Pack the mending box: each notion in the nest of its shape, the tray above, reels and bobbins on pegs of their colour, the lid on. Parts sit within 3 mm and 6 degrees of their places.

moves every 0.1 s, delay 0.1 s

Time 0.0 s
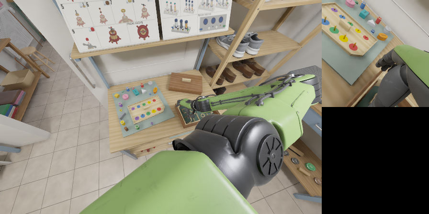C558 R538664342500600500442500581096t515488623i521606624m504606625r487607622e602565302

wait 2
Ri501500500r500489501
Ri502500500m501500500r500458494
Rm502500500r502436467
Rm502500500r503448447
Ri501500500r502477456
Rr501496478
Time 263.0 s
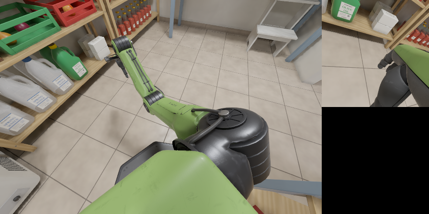C558 R440613386501600500445500584072t515488623i515605624m506544575r490540566e492601317

hold
hold
hold
hold
R510506496499503500500t500504501i500496501
R520512493499507501500t500516502i500484502
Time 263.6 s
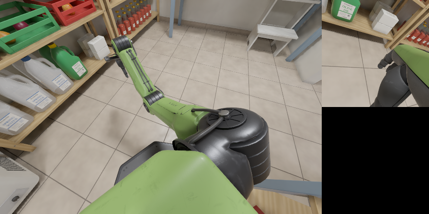C558 R440613386500600500445500584072t515488623i515605624m506544575r490540566e492601317

R531517490499510502500t500517502i500482502
R537520487498513502500t500514501
R543524484498516503500t500503500i500497500m500500499
R546526484498517503500t499500500i499499500
R547526483498518503500t500502500i500498500
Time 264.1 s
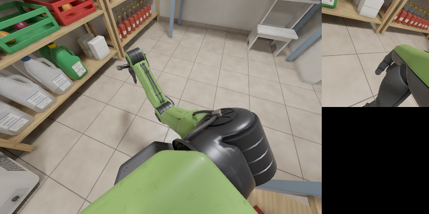C558 R458623379495600498466500594046t516504625i515588626m506544574r490540566e505613311

R547525483499519503500t500508500i500493500m500500498r500500498
R546524484500519504500t500499500i500501500m500500501r500500501
R544524484500519504500t500503500i500496500m500500499r500500499
R544524484501519505500t500498500i500503500m500500501r500500501
R544524484502518506500
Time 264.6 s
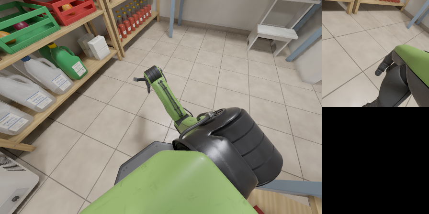C558 R482636371487599500499500600042t515507625i515584626m506544573r490540565e529625300

R546525483504517507500
R547526482506515508500
R546526482507512509500i500501500
R545524483507507509500
R543523484506502509500
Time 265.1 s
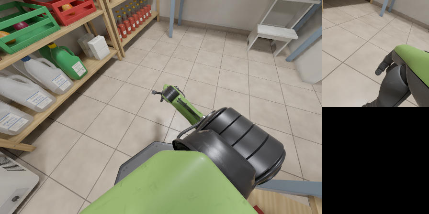C558 R507650361474595516527491596043t515507625i515587626m506544574r490540566e570622282

R541522485505497508500
R538520486502492507500
R535518488499489505500
R533518490497487504500
R531519491494485503500
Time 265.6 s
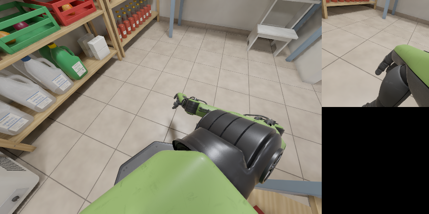C558 R525659355462591515516491598044t515507625i515587626m506544574r490540566e596600281

R531519491492485503500
R532519491492486503500
R533519491492488503500
R535519490492489504500
R539520488494492506500
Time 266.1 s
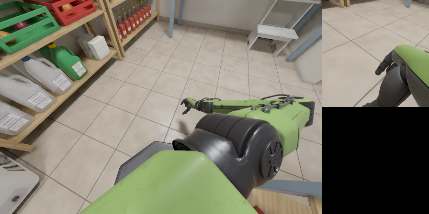C558 R541669349456589493492504600044t515507625i515587626m506544574r490540566e605577291

R543521486495495508500
R546524484498499509500
R548525482500503509500
R548526481501507508500
R547526481501509507500
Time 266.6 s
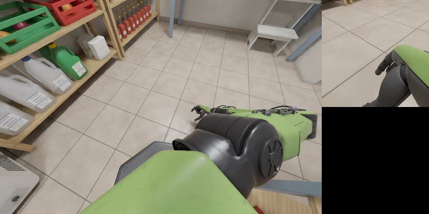C558 R565681341443581487488507599044t515507625i515587626m506544574r490540566e606582282

R544525482502510505500
R540523484502511504500
R535520486501510502500
R529516488500509501500
R517510493
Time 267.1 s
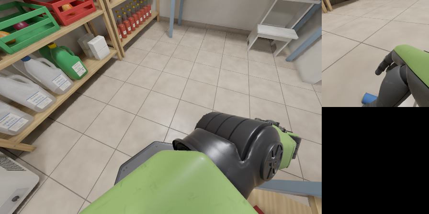C558 R585692333436577500505504600044t515507625i515587626m506544574r490540566e601596271

R506504497500502500500
hold
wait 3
R501500501
R502499501
hold
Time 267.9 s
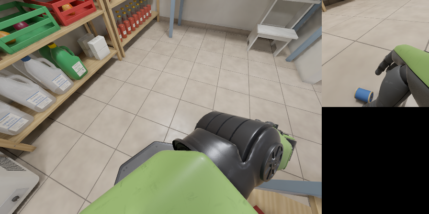C558 R588694332436577502508504600044t515507625i515587626m506544574r490540566e599599270

hold
hold
R496503501501500500500t500506500i500493500
R493505502503499499500t500509500i500490500
R491506502503499499500t500509500
R492506502503499499500t500501499i500498499
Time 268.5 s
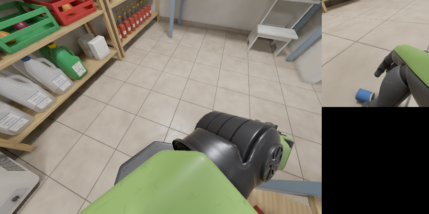C558 R587695332436577504508501600034t515513625i515580626m506544574r490540566e598600270

R492507502503500500500t500506499i501494499m500500497r500500497
R492509501503501500500t500498500i500499500m500500501r500500501
R492510501503501499500t500503500i500495500m499500500r499500500
R492511502503502499500t499500500i500502500m500500502r500500502
R495514501503503499500t500501500i500502500
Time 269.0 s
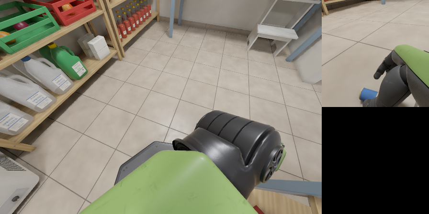C558 R583700333437577509509496600028t515516625i515574625m506544574r490540565e594605269

R497516500502504499500
R499514499502504498500
R500511499
R500508500501502499500
R499506500
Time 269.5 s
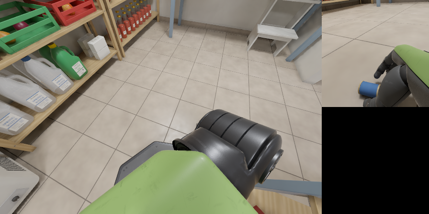C558 R582706333440578515514492599029t515516625i515577625m506544574r490540566e587612269

hold
hold
R501500500500500500500
hold
hold
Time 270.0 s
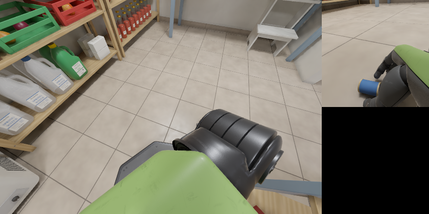C558 R582708333440578516515492598029t515516625i515577625m506544574r490540566e586614270

Rt500504500i500496500
Rt500505500
Rt500505500i500495500
Rt500505500i500496500
Rt500504500i500496500
Rt500504500i500496500
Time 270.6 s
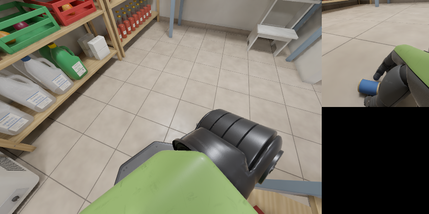C558 R581708333440578516515492598021t515522625i516572625m506544574r490540566e586614270

Rt500505500i500496500
Rt500505500i500496500
Rt500505500i500496500
Rt500505500i500496500
Rt500501500i500499500
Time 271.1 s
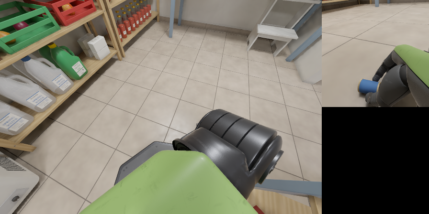C558 R581708333440578516515492598012t515528625i516566626m506544574r490540566e586614270

Rt500505499i500495499m500500499r500500499
Rt500507498i500493498m500500497r500500497
hold
Rt500508498i501492498m500500497r500500497
Rm500500497r500500497
Rm500500497
Rm500500497r500500497
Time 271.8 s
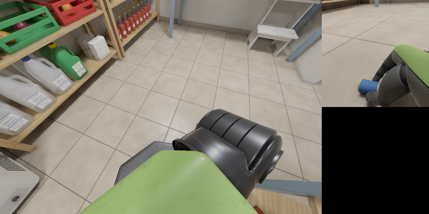C558 R581708333440578516515492598010t515529625i515565625m507544570r490540562e586614270

R500498500
R500494500m500500497r500501498e501494500
R500490500e500489500
R499485500e499485500
R499482500t501508498m500501498r500501498e500482500
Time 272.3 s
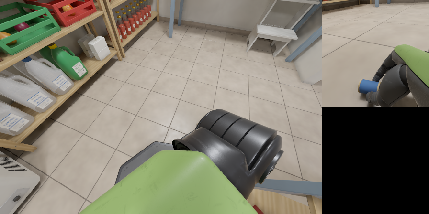C558 R582707333440578516515492599010t515529625i515565625m507544566r490541559e586613270

R500479500e501478500
R500475500e503476499
R500472500e505473499
R500472500e505473499
R500474499e503474499
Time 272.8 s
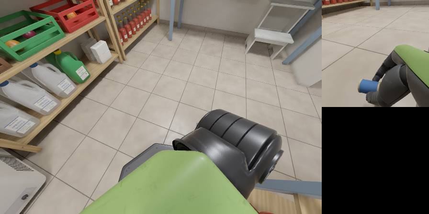C558 R581706334440578515515492599010t515530625i515565625m507545564r490542557e587613270

R500476499e501476499
R499476499e501476499
R499476499e501476499
R500476499e501477499
R500476499e501477500
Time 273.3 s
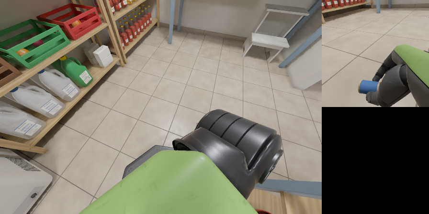C558 R581706333439578515514493599010t515530624i515565625m507545564r490542557e587612270

R499476499e501477500
R499475499e501476500
R500475500e502476500
R500475500e502476500
R500475500e501476500
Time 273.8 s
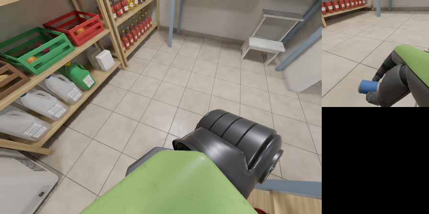C558 R581706333439578515514492599010t515530624i515565625m507545564r490542557e587612269

R500475499e501476499
R500476499e501476499
R499476499e501476499
R499476500e500477500
R500475500e501476500
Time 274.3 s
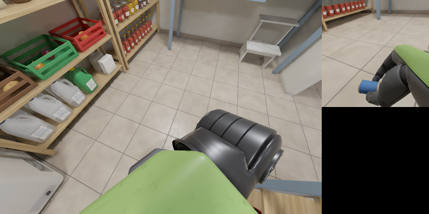C558 R582706333439578515514493599010t515530624i515565625m507545564r490542557e587612269

R500475499e502476500
R500475499e502475499
R499476500e501476500
R499475500e501476500
R499476499e501477500
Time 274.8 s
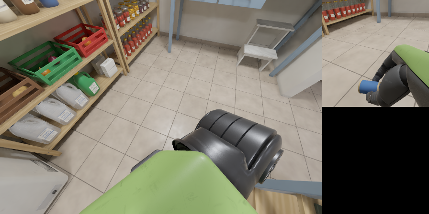C558 R582706333439578515514493599010t515530624i515565625m507545564r490542557e587612270

R500476499e501476500
R500476500e500477500
R500478500e498479500
R499483500e496482501
R499487499e497487500
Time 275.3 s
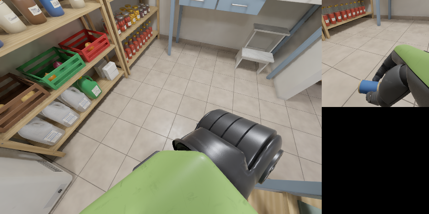C558 R582707333440578515515492599010t515530624i515565625m507545564r490542557e587613270

R500491500e499491500
hold
hold
hold
hold
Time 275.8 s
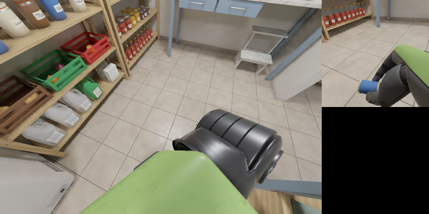C558 R581708333440578516515492599010t515530624i515565625m507545564r490542557e586614270

hold
R500499500
R500497500e500497500
R500493500e500493500
R500489500e500489500
R500485500e500485500
R500481500e500481500
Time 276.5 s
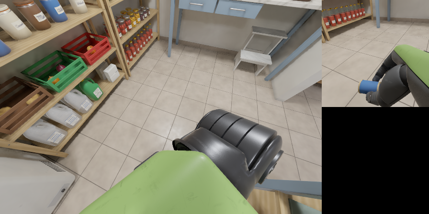C558 R581707333440578516515492599010t515530624i515565625m507545564r490542557e586614270

R500478500e501477499
R499474500e504475499
R499471500e506472498
R500472500e504473499
R500475499e502476499
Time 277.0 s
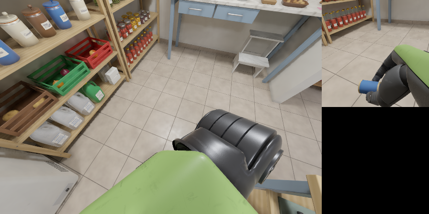C558 R581706334439578515514492599010t515530624i515565625m507545564r490542557e587614270

R500476499e501476499
R499476499e501476499
R499476499e501477500
R499476499e500477500
R500476499e501477500
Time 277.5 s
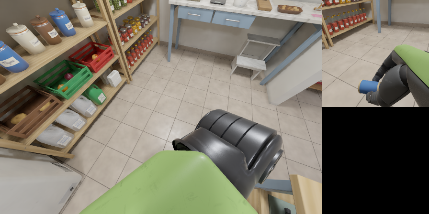C558 R581706333439578515514492599010t515530624i515565625m507545564r490542557e587614270

R500476499e501476500
R500475500e501476500
R499475500e501476500
R499475500e502476500
R500475499e501476499
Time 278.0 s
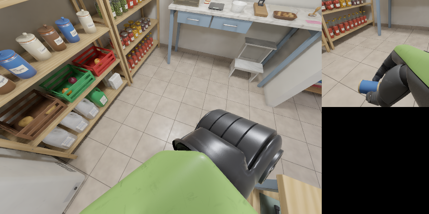C558 R581706334439578515514492599010t515530624i515565625m507545564r490542557e587614270

R500475499e501476500
R500476499e501476500
R499476500e501477500
R499475500e502476500
R500475500e501476500
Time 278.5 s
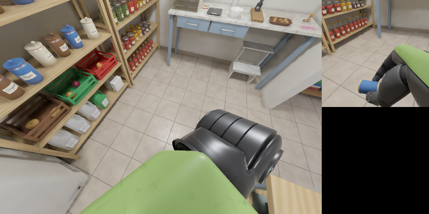C558 R581706333439578515514492599010t515530624i515565625m507545564r490542557e587614270

R500475499e501476500
R499476499e501476499
R499476499e501477499
R500476499e501477500
R500475500e501476500
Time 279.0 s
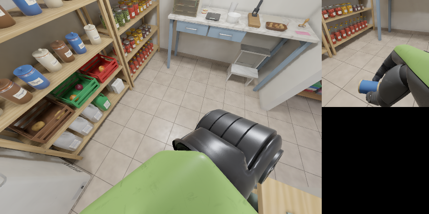C558 R581706333439578515514492599010t515530624i515565625m507545564r490542557e587614269

R500475500e502476500
R499476500e501477500
R499480499e498479500
R499484499e496483501
R500488500e498488501
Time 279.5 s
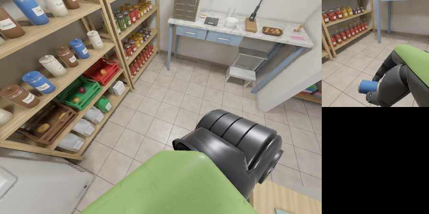C558 R581707333440578515515492599010t515530624i515565625m507545564r490542557e587614270

R500492501e500492500
Re500496500
hold
hold
R496494505500498499500
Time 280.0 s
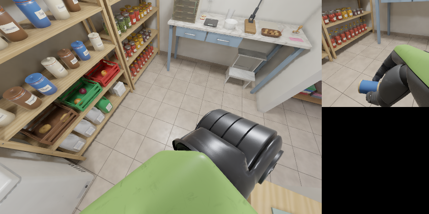C558 R581708333440578516515492599010t515530624i515565625m507545564r490542557e586613270

R493488511500495497500
R489481517500493495500
R486476520500491493500
R483470524499490490500
R480467525499490487500
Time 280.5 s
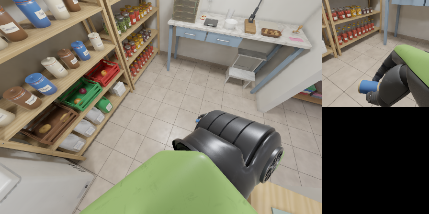C558 R576699341445583509503491600010t515530624i515565625m507545564r490542557e593606270

R478466526499490485500
R478466525500490484500
R478467524501491483500
R478468523502492483500
R478469521503493483500
